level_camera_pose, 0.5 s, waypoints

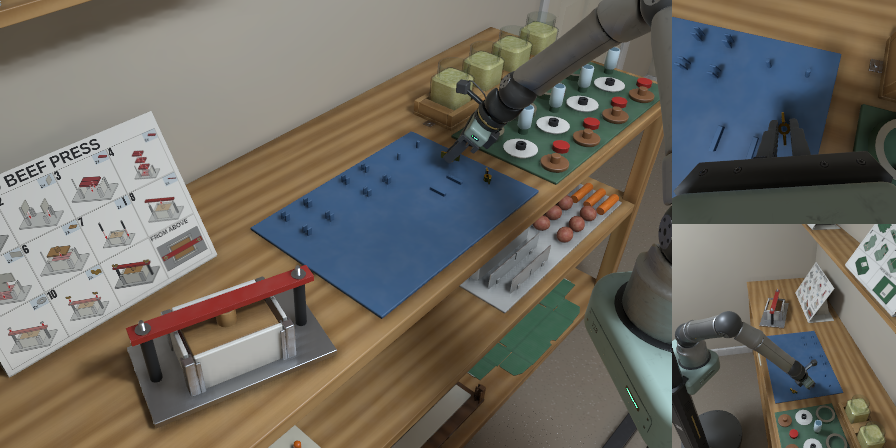R 253 851 1292, -50 84 22, 40 0 92, 16. Base. Camera 892, -1 63 78, 100 1 0
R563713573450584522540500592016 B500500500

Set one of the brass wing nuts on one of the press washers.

R549698558448584518532500595000
